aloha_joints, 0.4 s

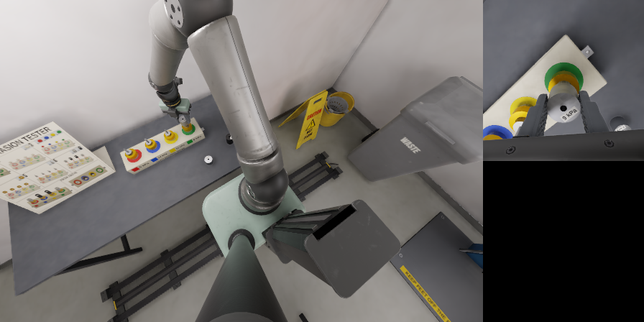R joints 1 33 17 112 -15 37 64, 506 107 132, 0 0 -100, -61 -79 0, 38. Torso joints 535. Base. Camera -19 120 756, 31 -20 -93, -53 -85 0
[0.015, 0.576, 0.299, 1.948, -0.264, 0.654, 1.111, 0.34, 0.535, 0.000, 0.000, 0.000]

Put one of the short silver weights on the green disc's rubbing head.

[0.005, 0.600, 0.287, 1.952, -0.274, 0.626, 1.119, 0.26, 0.535, 0.000, 0.000, 0.000]
